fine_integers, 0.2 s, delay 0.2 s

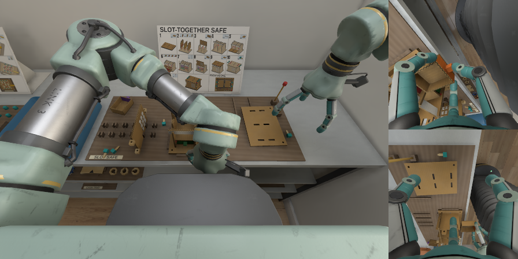R 423 -335 198, 0 0 -100, -86 50 0, 134, tips 0 -75 147, 65 37 147, -65 37 147. L 277 -42 93, 6 0 -100, -100 1 -6, 47, tips 0 5 145, 39 -21 146, -39 -21 146. Base. Head 0 54. Camera 99 -2 560, 58 0 -82, 0 -100 0
42273,-33473,19762,15641,-27241,18,13351,0,-7508,14655,6453,3746,14720,-6461,3723,14702,27683,-4183,9254,-21769,22032,-572,4723,0,524,14497,3936,-2126,14609,-3950,-2129,14614,0,0,0,-8,9510

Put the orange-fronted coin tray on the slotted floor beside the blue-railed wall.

42210,-33539,19776,15646,-27250,12,13399,0,-7568,14627,6479,3771,14711,-6497,3733,14692,28086,-4261,4971,-21801,22075,-647,3236,0,184,14335,2913,-1697,14459,-2917,-1707,14462,3,-8,-4,-12,9509
